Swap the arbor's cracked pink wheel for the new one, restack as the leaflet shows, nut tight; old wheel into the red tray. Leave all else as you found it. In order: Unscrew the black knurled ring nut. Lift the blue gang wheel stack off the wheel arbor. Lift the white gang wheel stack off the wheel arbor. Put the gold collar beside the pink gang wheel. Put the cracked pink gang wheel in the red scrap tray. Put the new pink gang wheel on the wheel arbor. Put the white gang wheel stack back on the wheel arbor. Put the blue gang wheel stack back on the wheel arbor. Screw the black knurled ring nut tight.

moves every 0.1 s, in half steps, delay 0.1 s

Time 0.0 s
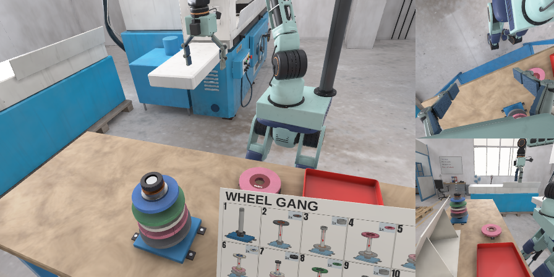C536 R490586480500600500586500449138e561518533

hold
R500494500
R500482500e500482500
R500466500e500464500
R500454500e500456500
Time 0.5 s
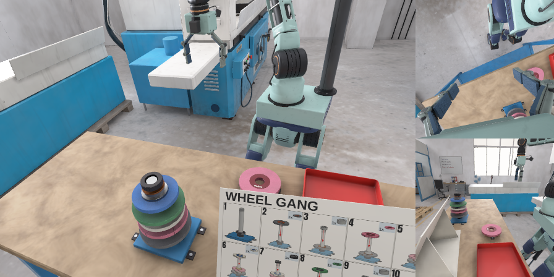C536 R490583480500600500586500449138e561517533

R500450500e501458498
R500452500e501458498
R500460500e500460500
R500466500e499460502
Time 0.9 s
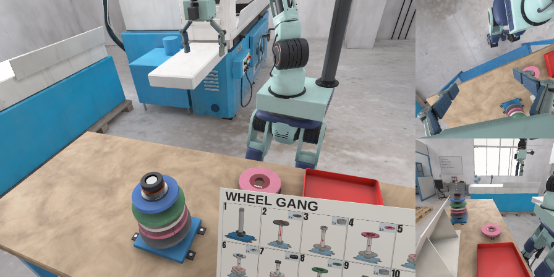C536 R490573480500600500586500449138e561508533

R500478500e499464502
Re499482502
hold
hold
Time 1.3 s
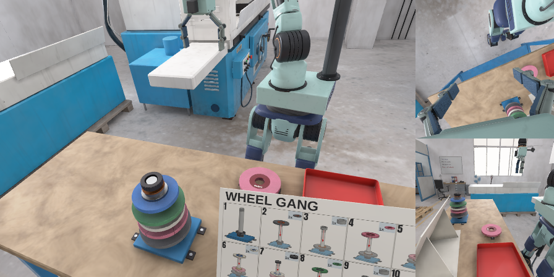C536 R490569480500600500586500449138e561501533

hold
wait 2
B500497501
B500492502
B501488503
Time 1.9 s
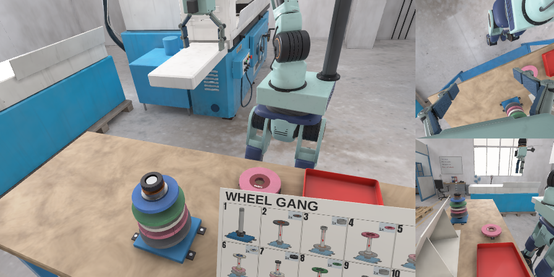C536 R490568480500600500586500449138e561501533

B501485504
B501481506
B502477507
B502474508
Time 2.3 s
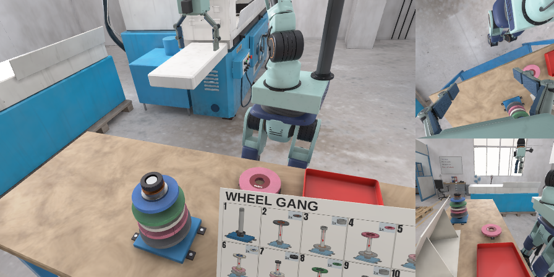C536 R484568482500600500587501450138e554501536

B502472508
B502469509
B502467509
B502465510
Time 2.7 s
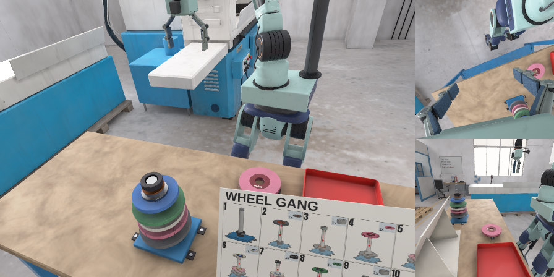C536 R474568486500600500588501452138e542501541

B503463511
B503462511
B503462511
B503462511
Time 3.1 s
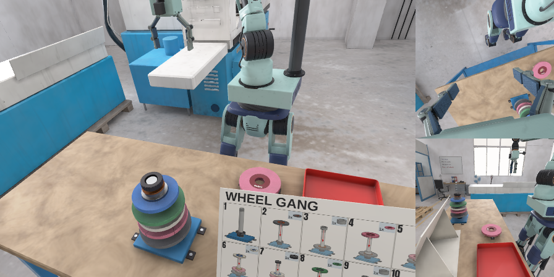C536 R461568489500600500589500455138e526501547

B503462511
B502462511
B502464511
B502465510
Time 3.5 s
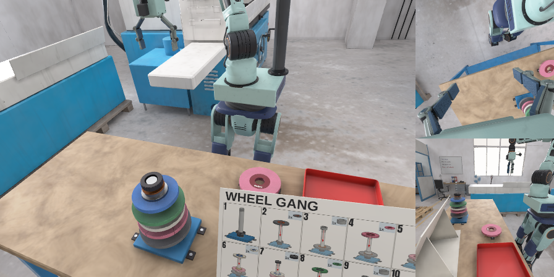C536 R445569493500600500591500458138e510501553

B503468509
B502470509
B502473508
B502476507
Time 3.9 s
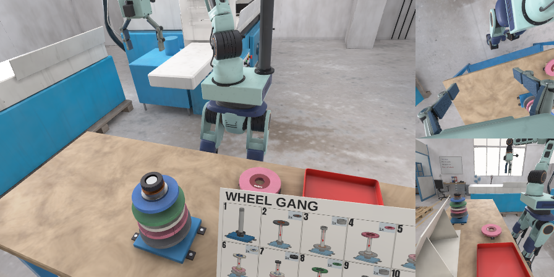C536 R433569495500600500592500460138e495501557

B501479506
B501482505
B501486504
B501490503
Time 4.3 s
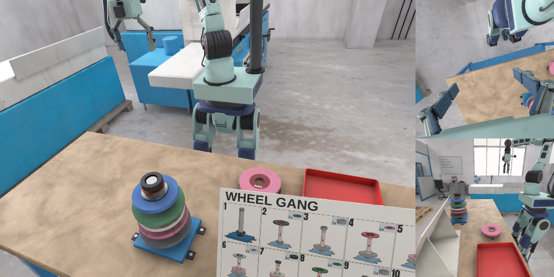C536 R423569497500600500593500462138e485501560

B500495502
hold
hold
hold
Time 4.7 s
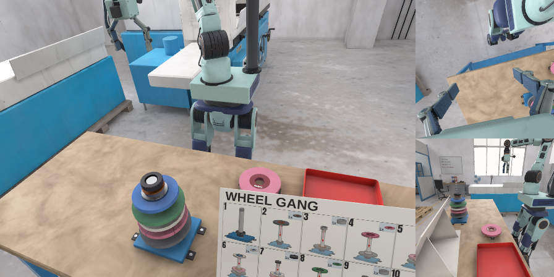C536 R421569498500600500593500463138e482501561

hold
R506496484500506497500
R514490465500514497500
R523484438500522494500
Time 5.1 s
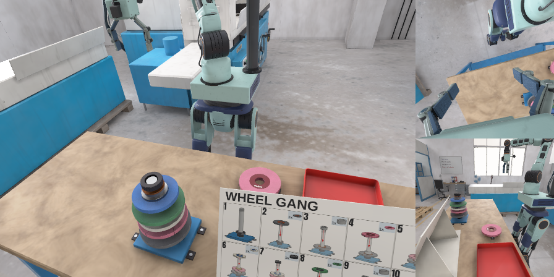C536 R422568497500600500592500461138e482500560

R530480418499530492500
R533482405501536490500
R534484398501540490500e504466409
R536488392499540489500
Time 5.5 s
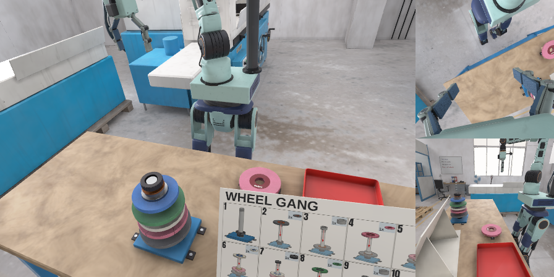C536 R427565483505600500584496446138e483493545

R532494394499540489500
R526500404498536490500
R521504416496530492500
R522504419496530492500e562494364
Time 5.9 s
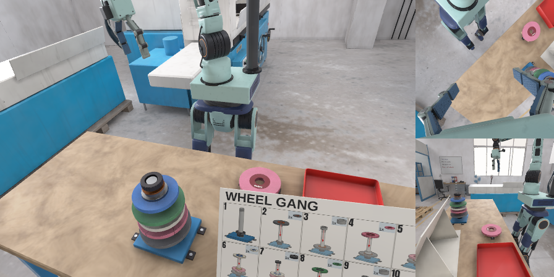C536 R434563460513599498563490423138e488487521

R522510406498534493500e565508346
R521520392499538492500
R516530391499540489500
R517532394498540487500
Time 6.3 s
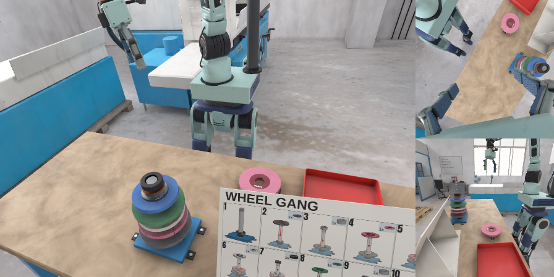C536 R440566437518598493538486409138e500488490

R519530393498540490500
R521528392498540490500
R524526392496540489500e506538434
R525524393496540489500
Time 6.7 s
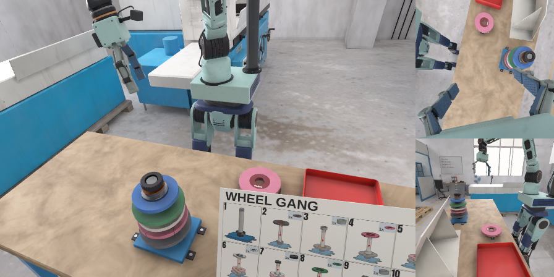C536 R444573414524596487508485401138e501497470

R528520393498540490500
R531516392496540492500
R535514391496540492500
R536510392496540489500e511536459
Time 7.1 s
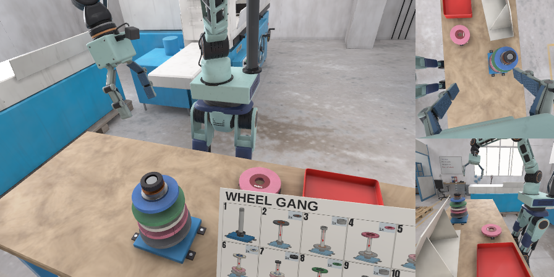C536 R450578391526594479477485404138e502505457

R538508390496540489500e511538459
R538504393496538489500e508534465
R542500394496538489500e509534468
R544498393496540489500
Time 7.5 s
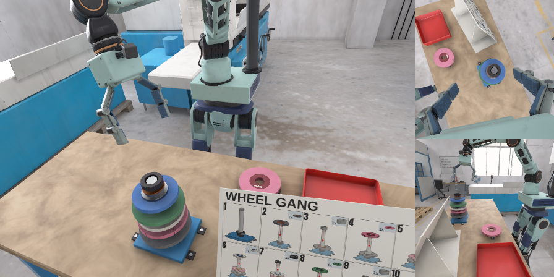C536 R457581370526593472452488413138e504514448

R545500391498540490500
R541498396496540492500
R539498402496538492500
R537496413496532492500
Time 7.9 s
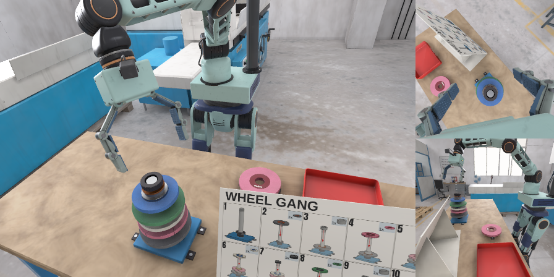C536 R467582345523591464425493434138e504524440

R526496435495524493500
R516494459495514496500
R508492481496506499500
R502494494497502500500
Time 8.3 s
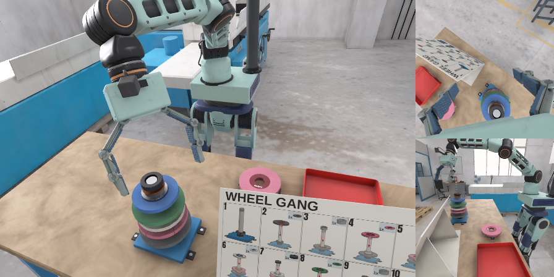C536 R473582331521589460414497449138e501531435

hold
hold
hold
hold
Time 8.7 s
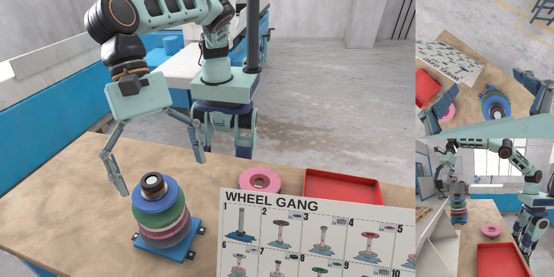C536 R473581330520589459414496450138e501531435

hold
R497498503503504500500
R495498506506512500500
R491498511510518501500
R490498515513524500500
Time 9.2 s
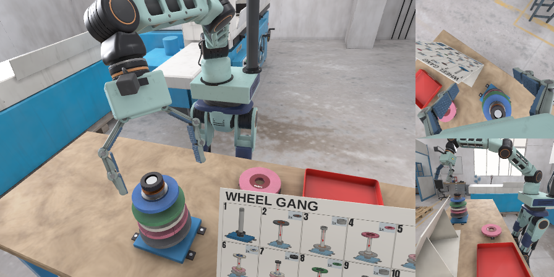C536 R473581330519589459412497452138e501531435

R486502520516530500500
R485504524517532499460
R482506527518532500460e499516492
R480510530518534500460
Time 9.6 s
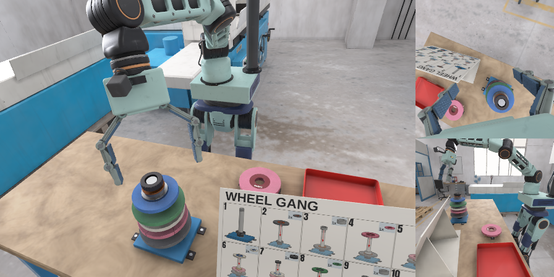C536 R470581334512593465405501470138e502532435

R479516532518534500460
R476516535518534500460
R473520538518532500468
R475524539518532500500
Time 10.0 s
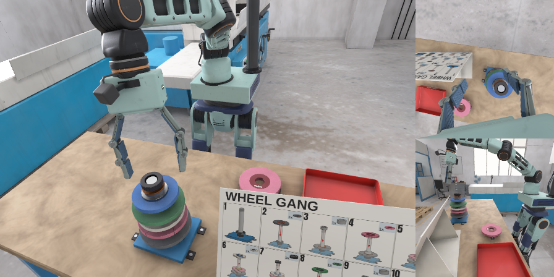C536 R465584342504597478400504499090e502534433

R472526542518534500500
R471528544520534498500
R472528542517530499500
R475528539514526499500
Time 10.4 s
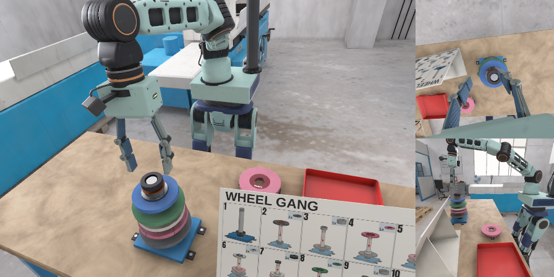C536 R459589350500600491403503524073e500537432

R483520530511520499500
R486514520507514501500
R492508509504506501500
hold
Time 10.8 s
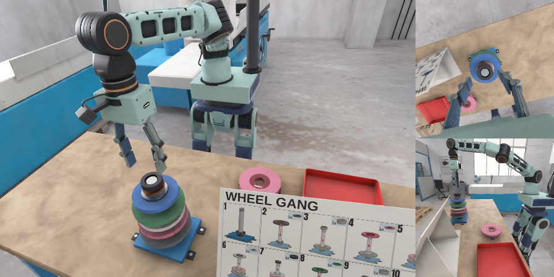C536 R454594357500600499408501540073e500538431

hold
hold
hold
R503516500
R504532498
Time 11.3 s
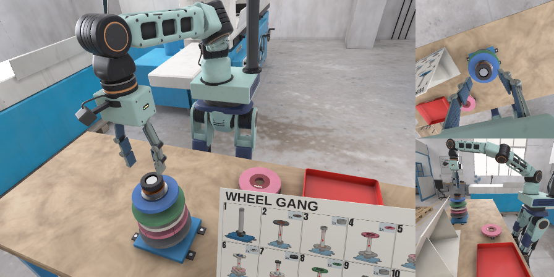C536 R454594357500600500408500540073e500539431

R504544498e519518493
R503548500e521520491
R503544500
R500534500500500500460
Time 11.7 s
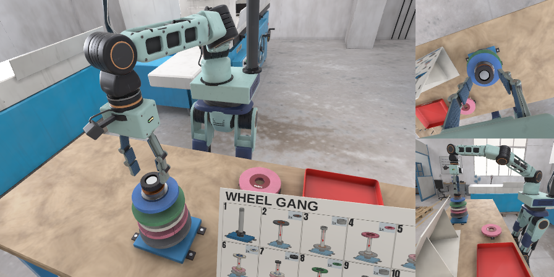C536 R455603357500600500408500540073e503542430

R500518500500500500460
R500506500500500500460
R500500500500500500460
R500498500500500500460
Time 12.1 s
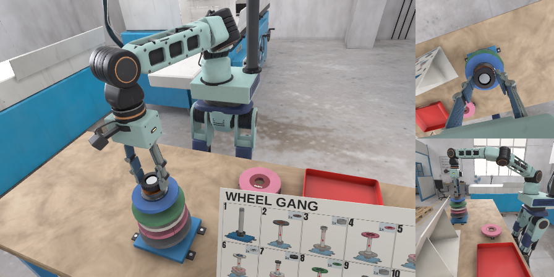C536 R455608357500600500408500540058e505543429

R500498500500500500490
R500498500500496500490
R500498500500482500490
R500498500500462500500
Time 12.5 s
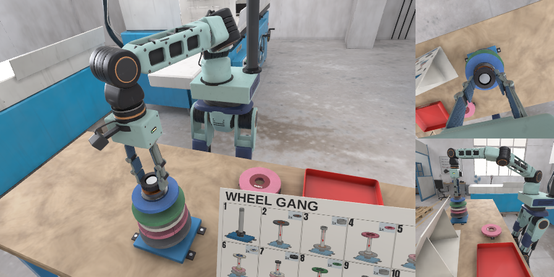C536 R455608357500600500408500540053e505543429

R500498500500428500500
R500498500500400500500e497492503
R500500500500390500500
R500500500502388501500
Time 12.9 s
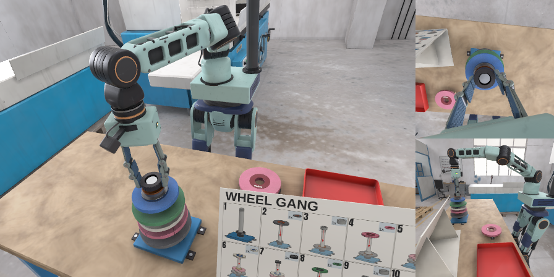C536 R455608357500600500400500503053e504542430

R500500500502388501500
R500500500500388500500e498492506
R500500500500388500500
R502500501500388500500
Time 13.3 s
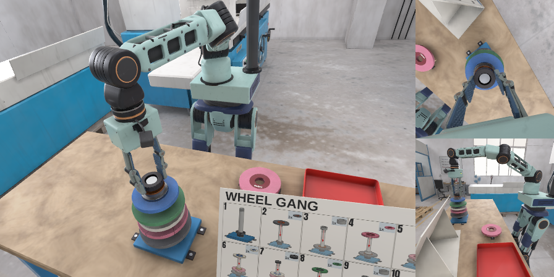C536 R455608357500600500439500421053e503539431

R502500501500388500500
R502500501500388500500
R502500501500388500500e495490503
R500500503501390498500
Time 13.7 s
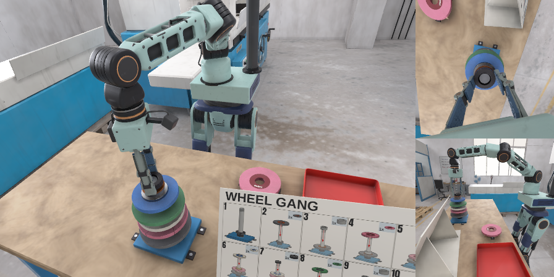C536 R455608357500600500519500402053e501536432

R500500503502390501500
R500500503502388501500
R500500503503386500500e489496504
R500500503503388500500
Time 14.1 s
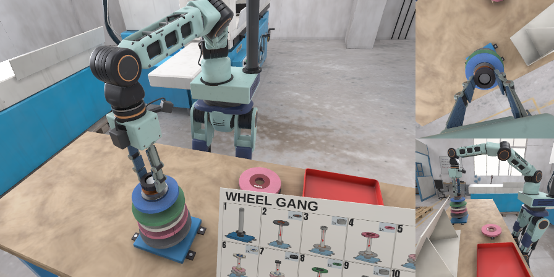C536 R455607357500600499586500448053e499534434

R500500503502390501500
R500500503502390501500
R500500503502388501500
R497500503502388501500e493494505
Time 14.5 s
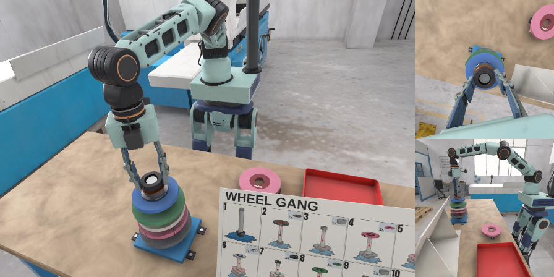C536 R455607357501600499596499529053e496532435

R497500503502388501500
R497500503500388503500
R497500503500390503500
R497500503500388500500
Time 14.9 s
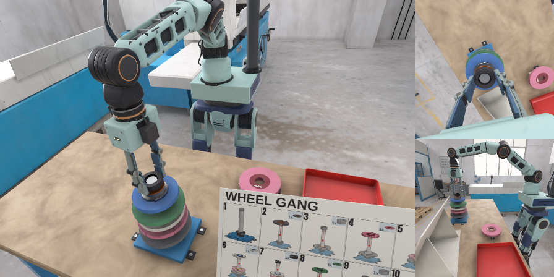C536 R455607357500600500552500586053e494530436

R497500503500388500500
R497502503500388500500e490494505
R497502503500388500500
R499502502502396501510
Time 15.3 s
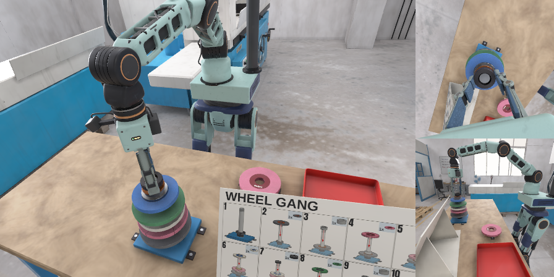C536 R455607357500600500461500592053e491528437

R499502502502436501508
R499502502500478500500
hold
R498498499500508500500
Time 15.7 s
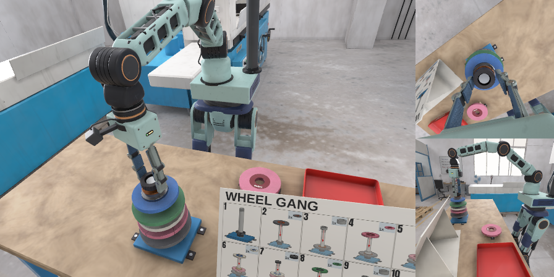C536 R455607357500600500422500562061e489528438

R498500499500548500500
R500500500500592500500
R502500501500610500500e519508493
R500500500500614500500
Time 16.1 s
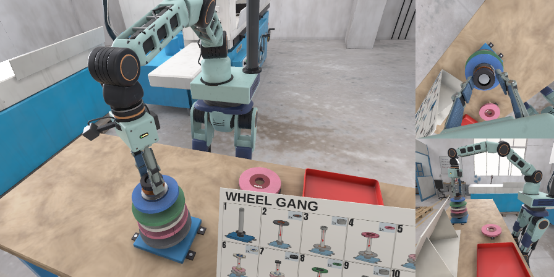C536 R455607357500600500448500585061e490528438

R500500500500614500500
R498500499500616500500
R500500500500616500500e519512493
R503500500500616500500
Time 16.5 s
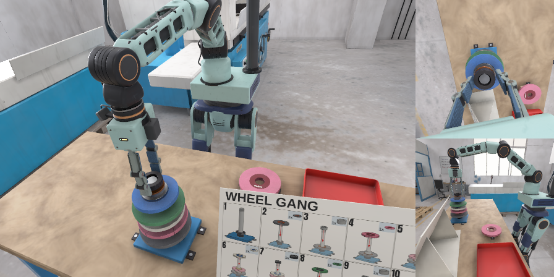C536 R455607357500600500530500595061e493530436

R503500500499612502500
R498500499499604502500
R497500500500568500500
hold
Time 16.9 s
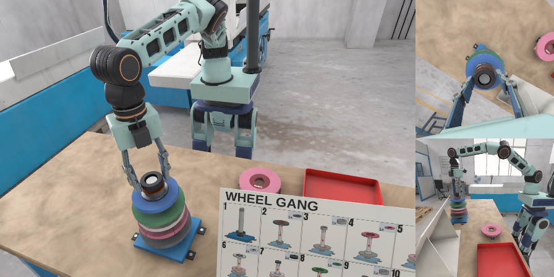C536 R455607357499600500587500549061e496532435

hold
hold
R500500500498548499500
R500500500498596499500e515510494
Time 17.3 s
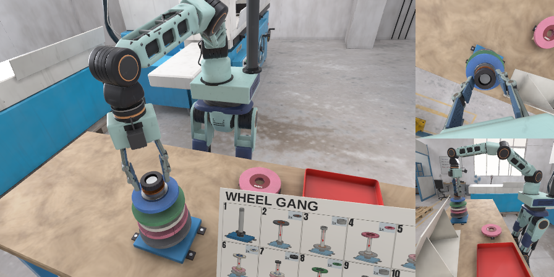C536 R455607357500600500595500531061e496532435

R502500501500612500500
R503500500500614500500
R500500500500616500500
R498500499500616500500
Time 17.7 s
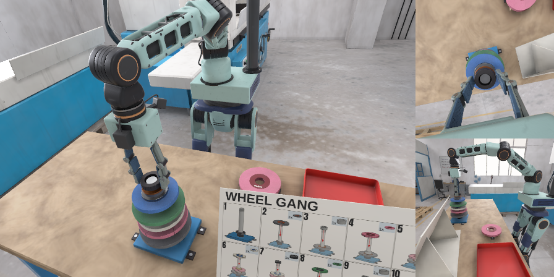C536 R455607357500600500590500456061e499534433

R500500500498614499500e514514493
R500502500497614500500
R500500500500614500500
R500500500500612500500
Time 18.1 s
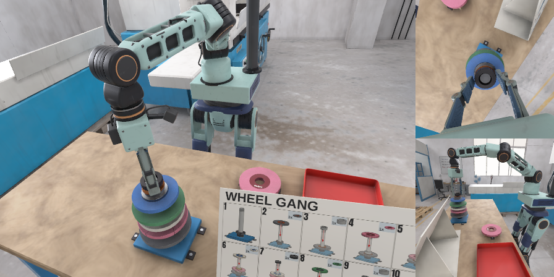C536 R455607357500600500535500406061e502537432

R497500500500614500500
R501500498498614499500
R500500500500614500500e510516495
R502500501500616500500
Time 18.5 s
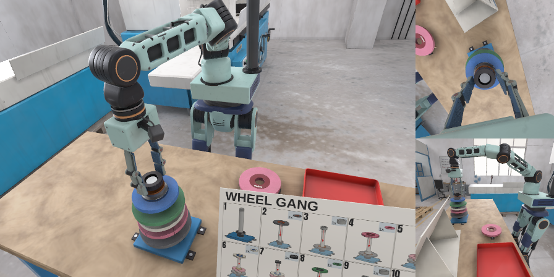C536 R455607357500600500443500418061e502539431

R501500498500614500500
R500500500497614500500
R499500502499616502500e510512495
R500500500500606500487
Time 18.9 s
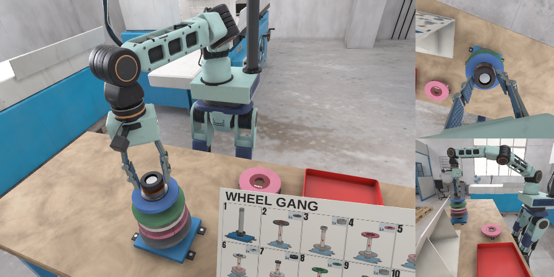C536 R455607357500600500401500490061e504541430

R501502498500564500500
R500500500500522500500
R500500500500504500500
R500500500500492500500
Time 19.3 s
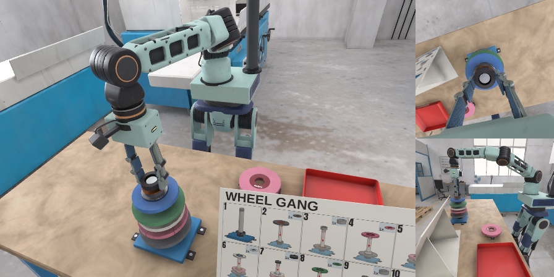C536 R455607357500600500408500540053e505543430

R500500500500452500500
R500500500500410500500e499494502
R500500500500390500500
R500500500500386500500
